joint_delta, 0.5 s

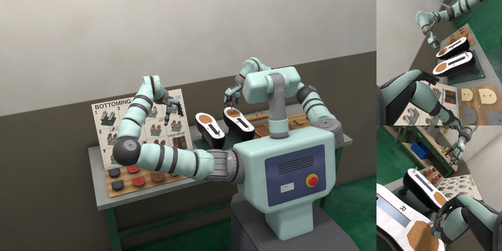R joints 100 48 -44 94 -107 98 135, 528 -20 195, 1 -1 -100, 9 100 0, 0, tips 15 31 90, 17 44 92, 6 37 55. L joints 67 110 -18 115 -74 87 138, 435 286 249, 0 0 -100, -58 82 0, 81, tips 13 10 103, 18 -89 104, 3 -90 105. Torso joints 119. Base. Camera -710 601 913, 82 -27 -51, -33 -94 -4

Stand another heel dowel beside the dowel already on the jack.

R542376482536491477573501t501504499i500496497m500500500 L500500500500500500500500t500500500i500500500m500500500 B500500500
